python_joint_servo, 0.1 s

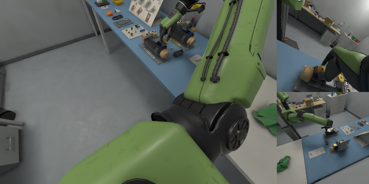R joints -45 128 57 83 63, 479 -468 135, 1 2 -100, 17 98 2, 12, tips 15 28 124, 15 65 125, 6 45 64, -10 43 57. Torso joints 541. Base. Camera 105 -35 477, 40 -26 -88, -54 -84 0
arm.servo_j([-0.791, 2.233, 1.001, 1.451, 1.106])
arm.gripper.move(0.012)
arm.move_thumb(0.015, 0.028, 0.124)
arm.move_index(0.015, 0.065, 0.125)
arm.move_middle(0.006, 0.045, 0.064)
arm.move_ring(-0.010, 0.043, 0.057)
torso.move(0.541)
base.move(0.000, 0.000, 0.000)

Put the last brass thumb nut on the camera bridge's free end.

arm.servo_j([-0.793, 2.233, 1.001, 1.450, 1.105])
arm.gripper.move(0.016)
arm.move_thumb(0.008, 0.026, 0.124)
arm.move_index(0.022, 0.068, 0.125)
arm.move_middle(0.006, 0.045, 0.066)
arm.move_ring(-0.010, 0.042, 0.059)
